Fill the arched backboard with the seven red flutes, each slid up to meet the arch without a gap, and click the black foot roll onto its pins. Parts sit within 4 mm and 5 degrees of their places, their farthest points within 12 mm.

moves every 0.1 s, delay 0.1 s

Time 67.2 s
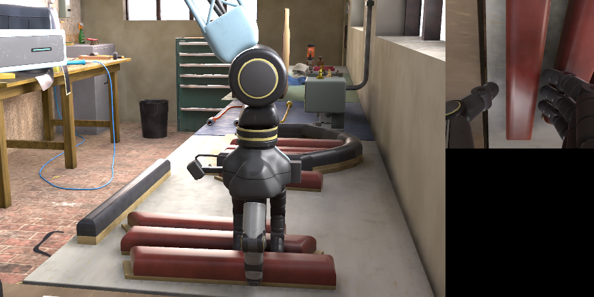C513 R516591459500600503512497599068t500453676i530545678m500545678r470545678e450426462

R499507495e497508491
R499505496e497505494
R499502498
hold
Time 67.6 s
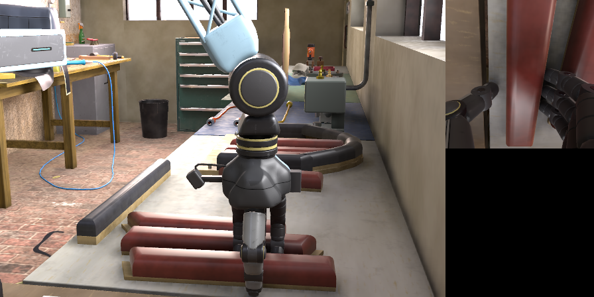C513 R516594457501600503512496599068t500453676i530545678m500545678r470545678e449429459

hold
Rt500502500i500498500m500498500r500498500
Rt500505500i500495500m500495500r500495500
Rt500509500i500491500m500491500r500492500
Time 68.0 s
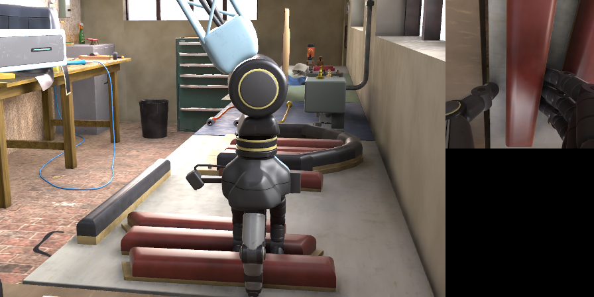C513 R516594457501600503512497599067t500454676i530544678m500544678r470544678e449429459

Rt500511500i500489500m500489500r500489500
Rt500512500i500488500m500488500r500488500
Rt500507498i500498499m500498499r500498499
Rt500519495i500493498m500493498r500494498
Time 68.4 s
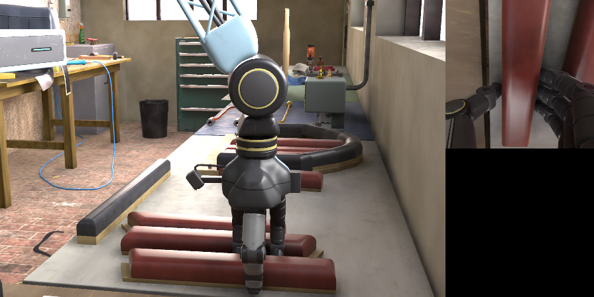C513 R516594457501600503512497599051t500460677i530536679m500535679r470535679e449429459

Rt500530489i500487496m500488496r500489496
R500498500i500486496m500486496r500487496
R500489500t500530489i500481495m500481495r500482495
R500478500t500527491i500481496m500481496
